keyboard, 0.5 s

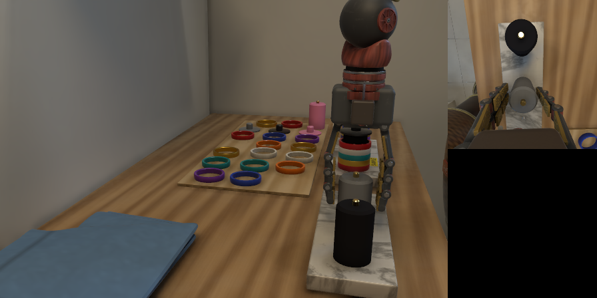R 216 283 718, 0 100 0, -97 0 25, 66. Base. Camera 372, 0 27 96, 100 1 0

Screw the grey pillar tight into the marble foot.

> s1 q60
